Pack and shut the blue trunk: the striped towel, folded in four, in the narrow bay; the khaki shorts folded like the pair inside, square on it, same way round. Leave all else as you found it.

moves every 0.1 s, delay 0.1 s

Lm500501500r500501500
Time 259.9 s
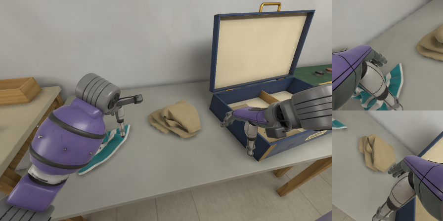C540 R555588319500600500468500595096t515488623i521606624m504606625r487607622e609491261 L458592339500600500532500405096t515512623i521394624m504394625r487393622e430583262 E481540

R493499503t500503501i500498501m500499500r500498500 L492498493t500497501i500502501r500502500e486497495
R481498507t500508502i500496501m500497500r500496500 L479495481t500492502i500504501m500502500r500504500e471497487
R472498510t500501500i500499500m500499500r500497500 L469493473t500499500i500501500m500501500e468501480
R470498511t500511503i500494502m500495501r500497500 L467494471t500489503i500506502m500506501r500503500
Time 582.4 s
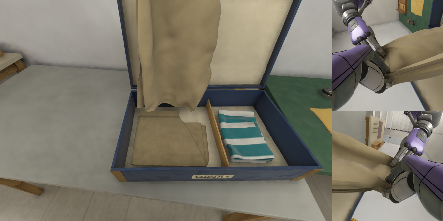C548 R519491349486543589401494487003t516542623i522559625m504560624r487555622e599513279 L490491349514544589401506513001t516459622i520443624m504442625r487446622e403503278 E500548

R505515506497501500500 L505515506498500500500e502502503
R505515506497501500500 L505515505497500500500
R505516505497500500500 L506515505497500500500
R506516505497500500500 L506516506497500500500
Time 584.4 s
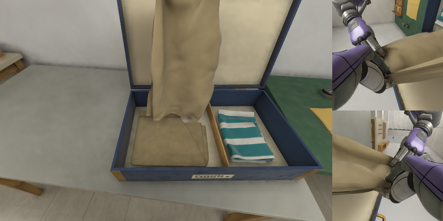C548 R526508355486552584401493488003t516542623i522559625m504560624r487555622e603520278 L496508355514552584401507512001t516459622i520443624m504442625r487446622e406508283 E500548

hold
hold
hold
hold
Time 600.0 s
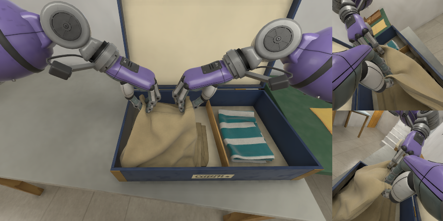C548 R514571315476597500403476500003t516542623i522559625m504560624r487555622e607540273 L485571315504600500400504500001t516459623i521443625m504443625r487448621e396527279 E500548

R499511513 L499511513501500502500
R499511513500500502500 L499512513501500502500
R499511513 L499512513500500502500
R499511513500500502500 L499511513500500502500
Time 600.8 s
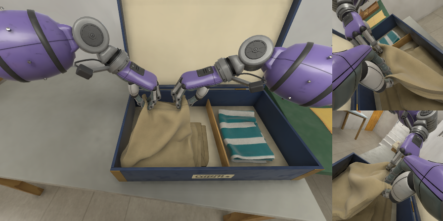C548 R513580327470596500404470500003t516542623i522559625m504560624r487555622e602547277 L484580326498600500400498500001t516459623i522443625m504443625r487448621e403530285 E500548

R499511513500500502500 L499511514500500502500
R499511513 L498511513500500502500
R499512512500500501500e492504505 L498512512500500502500
R498512511500501502500e492504505 L497512511501499502500
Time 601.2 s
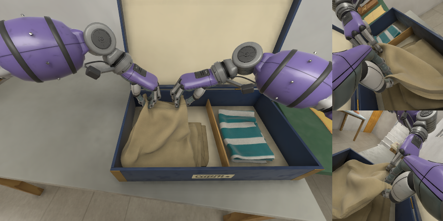C548 R513585332468595500405468500003t516542623i522559625m504560624r487555622e598551280 L483585332495600500400495500001t516459623i521443625m504443625r487448621e406532287 E500548

R497512511500501502500 L497512510501500502500
R497512510500500501500 L497512510500500502500
R497512511501500502500 L497512511
R497512511 L497512511500500502500
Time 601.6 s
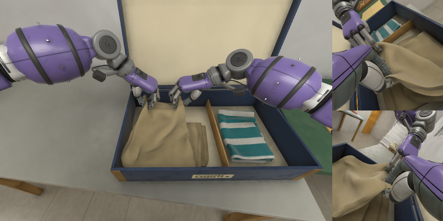C548 R511592338465594500406465500003t516542623i522559625m504560624r487555622e593555282 L482592338492600500400492500001t516459623i521443625m504443625r487448621e410535290 E500548

R497512510500500501500 L497512510
R497512510500500502500 L497512510501500502500
R498512511 L497512511e508502505
R498512510500500501500 L497512511500500502500
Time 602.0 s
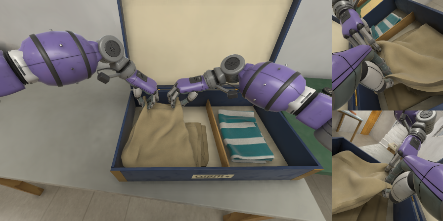C548 R510597342462593500407462500003t516542623i522559625m504560624r487555622e588558284 L480597342490599500401490500001t516459623i521443625m504443625r487448621e413537292 E500548

R497512510500500502500 L497512510
R497512511 L496512510500500502500
R497512510500500501500 L496512510
R497511509500500501500 L497511510501500502500
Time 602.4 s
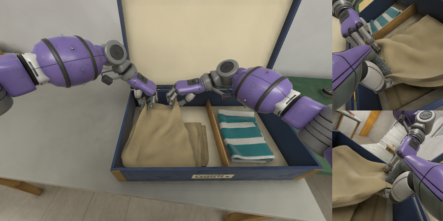C548 R509602347460592500408460500003t516542623i522559625m504560624r487555622e584560286 L479602346488599500401488500001t516459623i521443625m504443625r487448621e416538293 E500548

R499506506 L498506506
R500502502 L500502502i499509497
L500500500500499500500
hold
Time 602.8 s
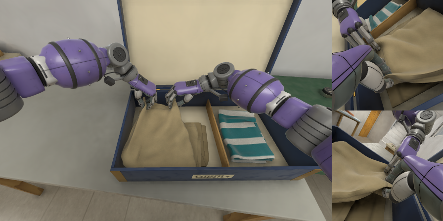C548 R508605349459591500409459500003t516542623i522560625m504560624r487555622e580562287 L478605349486599501401486500001t516459623i521444625m504443625r487448621e419540294 E500548

Lm500505498
hold
R500497499501500500500 L500497499
R501488495502500499500e511492497 L500489495501501499500
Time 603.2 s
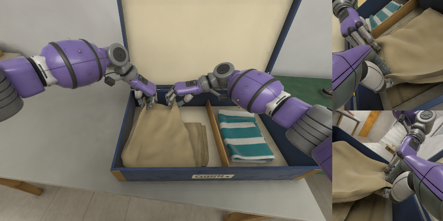C548 R508605349460592500408460500003t516542623i522559625m504560624r487555622e580562287 L478605349486599500401486500001t516459623i521444625m504443625r487448621e419540294 E500548

R501480491503501498500e518487496 L501481491503501498500
R501477488503501498500 L501477489503501497500
R501479488502500498500 L500478489503500497500
R501477489503500497500 L500478489503500497500
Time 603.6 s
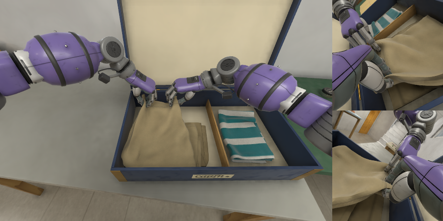C548 R508597345462593504407462500003t516542623i522559625m504560624r487555622e587558285 L479597345489599504401489501001t516459623i521444625m504443625r487448621e414537292 E500548

R501478489503500497500 L501479489503501497500e487488493
R502477489503501498500 L501478489503501497500
R502478489502501498500 L501478489502501498500
R501478490502500498500 L501478489502501498500
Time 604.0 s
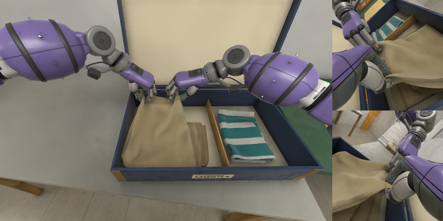C548 R509587341466594509406466499003t516542623i522559625m504560624r487555622e593552283 L479587341494599509400493501001t516459623i521444625m504443625r487448621e407532288 E500548

R500478489503500497500e509485497 L501478489503500497500
R501478489503500497500e510483496 L501479489503500497500
R501478490503500497500e508484497 L500478491503501497500
R501477494505501498500e507486497 L501477495505501498500
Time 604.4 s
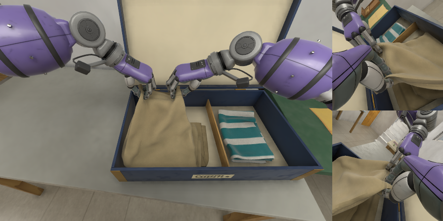C548 R510578336471595513404471498003t516542623i522559625m504560624r487555622e598546281 L480578336498599514400497502001t516459623i521444625m504443625r487448621e402529285 E500548

R501476498507501498500 L501476498506501498500
R502475499507501498500 L501475499507501497500
R501475499507500497500 L501477499507501497500
R501476499507500497500 L501476498507501497500
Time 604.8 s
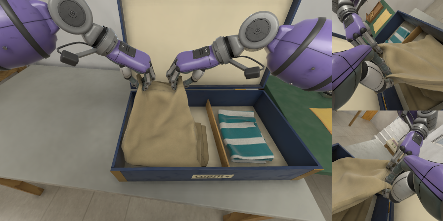C548 R510566335475594525403475496003t516542623i522559625m504560624r487555622e600539280 L481566335502597525400502503001t516459623i521444625m504443625r487448621e399525281 E500548

R501475499507501498500 L501476499507500497500
R501475499508501498500 L501475499508500497500e494490493
R501476498508500497500 L501476499508501498500
R501476498507500497500e503484498 L501476499507501498500
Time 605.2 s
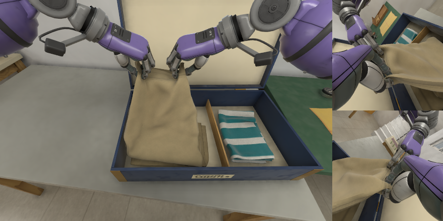C548 R511555335479591536402479494003t516542623i522559625m504560624r487555622e602534280 L481555335506593536400505504001t516459623i521444625m504443625r487448621e396521278 E500548

R501475499507501497500 L501475499507501497500
R502475499507501497500 L501476499507501497500
R501477499507501498500 L501477499507501498500
R501481502507500499500 L501481502507500498500
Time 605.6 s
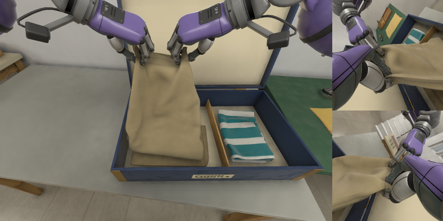C548 R511544335483587546402484494003t516542623i522559625m504560624r487555622e602527279 L482544335510588546401508507001t516459623i521444625m504443625r487448621e395519276 E500548

R501483505507500499500 L501483504507500499500
R500485505506500499500 L500485505506500500500
R500485504505500499500 L500485505506500499500
R501485505506500499500 L501485505506500499500e501493499
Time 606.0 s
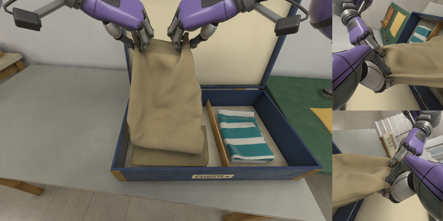C548 R512538337484583553401486492003t516542623i522559625m504560624r487555622e602525279 L482538337511584553401509507001t516459623i521443625m504443625r487448621e394518276 E500548

R501485505506500500500 L501485505506500499500
R501485505506500500500 L501485505506500499500
R500484505506500499500 L500485505506500499500r500501500
R500485505506500499500e500491499 L500485505506500500500
